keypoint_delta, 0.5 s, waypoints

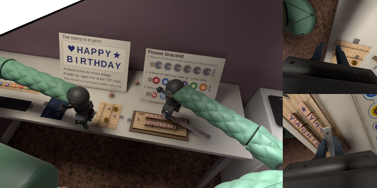R 166 850 554, 0 100 0, 54 0 84, 21. L -240 846 497, 0 100 0, 17 0 99, 36. Camera 1724, 2 78 63, 100 -3 0

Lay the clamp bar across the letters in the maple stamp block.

R391501502518499514483499484 L499500500501499500502499500
